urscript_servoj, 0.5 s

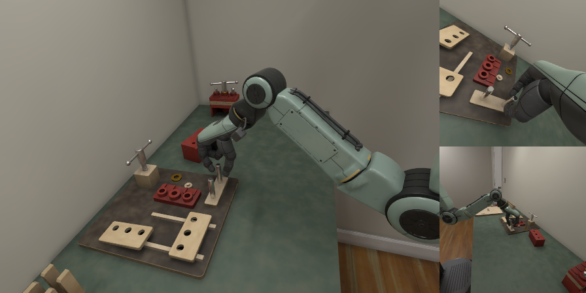R joints 19 12 113 4 -88 -5, 604 -143 893, 0 0 -100, 98 -22 0, 11, tips 20 35 148, 21 78 150, 8 52 90, -13 48 80. Torso joints 639. Base. Camera 398 342 1302, 31 -78 -54, -94 -32 -9
servoj([0.3242, 0.2031, 1.9662, 0.0612, -1.5280, -0.0845])
rq_move(230)
set_thumb([0.020, 0.035, 0.148])
set_index([0.021, 0.078, 0.150])
set_middle([0.008, 0.052, 0.090])
set_ring([-0.013, 0.048, 0.080])
set_torso([0.639])
set_base([0.000, 0.000, 0.0000])

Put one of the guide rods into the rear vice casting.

servoj([0.3212, 0.1996, 1.9633, 0.0542, -1.5204, -0.0752])
set_ring([-0.014, 0.048, 0.080])
